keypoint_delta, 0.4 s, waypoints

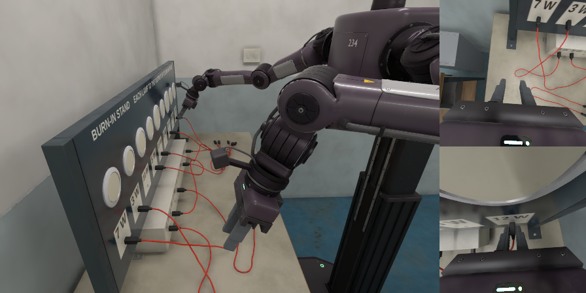R -219 412 1239, -54 84 -2, -3 0 100, 12. L 18 338 325, -41 91 -1, -3 0 100, 30. Base. Camera 596, 0 43 90, 100 1 0

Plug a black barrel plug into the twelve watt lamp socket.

R500501500499499511499499487 L501500500 B500500500
